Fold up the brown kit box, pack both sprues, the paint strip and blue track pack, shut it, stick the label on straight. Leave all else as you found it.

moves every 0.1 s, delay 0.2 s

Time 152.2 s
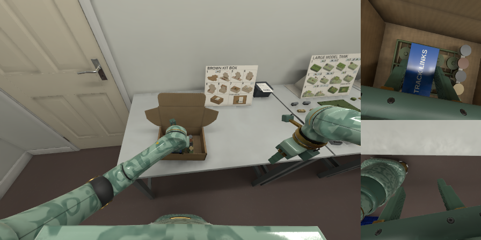C549 R594614299500600500594500535060e637545242 L495644330500591541600500500049e437608267 E500549

hold
hold
L500500500500500500500
hold
R500499500
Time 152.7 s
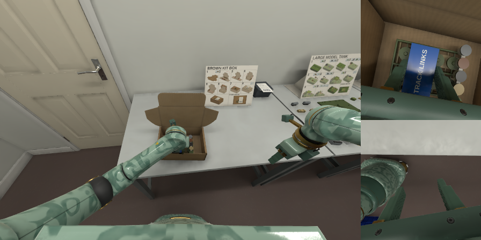C549 R594614299500600500594500535060e637545242 L495644330501591542600499500049e436608267 E500549

hold
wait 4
R483490510500493500497
R465480521500486500495 L500500500500500500513
R456475528500482499500 L499500500
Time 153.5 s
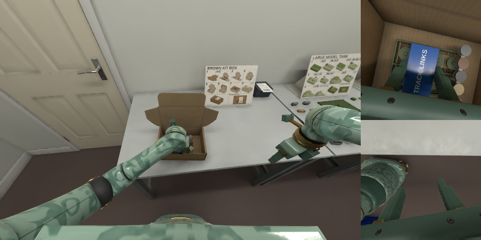C549 R594614299500600500594500535060e637545242 L495644330501591542600499500049e436608267 E500549

R454474530500480499496 L499497499499500501512
R453473529500480500500 L500484499
R454473528500481500497 L501469500
R453473529500481500500 L500458499
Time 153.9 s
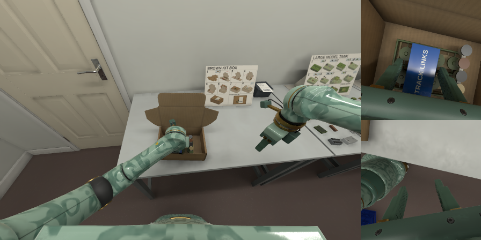C549 R576604310500600500582500557051e631549262 L495643330500591541600500500065e437608267 E500549

R452473530500480501497 L495455499e515499501
R453473529500480501500 L480464498499500500500e503501497
R454473529501481500497 L464478496499500500497e490505491
R453473529501480500500 L451489494498500500500e477508486
